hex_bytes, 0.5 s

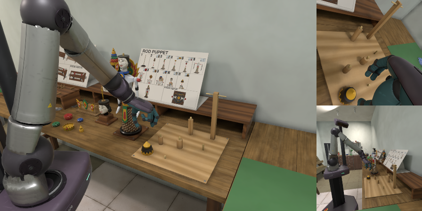R -75 452 805, -1 100 0, 99 1 15, 47, tips 15 16 124, 24 77 125, 7 78 125, -10 40 66, -21 39 60. Base. Camera 592, -2 42 91, 100 4 0

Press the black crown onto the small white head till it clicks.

7D980FA047F58057D9843800800800800800800800800800800800800800800800800800800
